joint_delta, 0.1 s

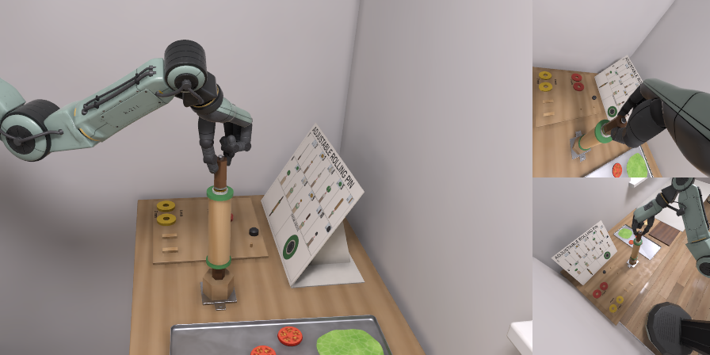R joints 43 54 70 34 -104 -51, 667 -380 1150, 0 0 -100, 92 38 0, 12, tips 19 34 149, 21 77 151, 8 52 90, -13 48 80. Torso joints 713. Camera 192 -1276 1643, 49 74 -46, 85 -52 6

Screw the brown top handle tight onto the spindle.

R498492518490505525488t500506498i500495498m500500498r500501499
